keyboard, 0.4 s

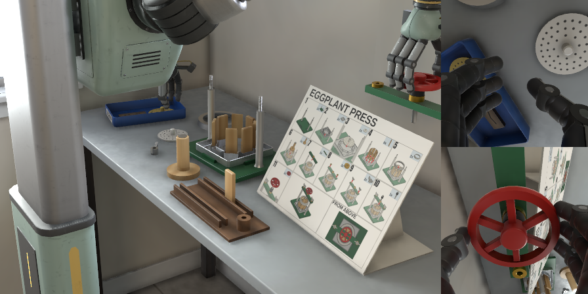R 410 416 1335, 0 100 0, -84 0 -54, 93, tips 0 -57 145, 23 48 146, 0 54 146, -23 50 147. L -161 682 1969, 6 97 22, -23 23 -95, 26, tips 0 23 145, 23 -21 146, 0 -21 147, -23 -21 147. Base. Camera 780, 0 39 92, 100 0 0

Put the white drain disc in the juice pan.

R> x15 L> d14 f24 s59 e9
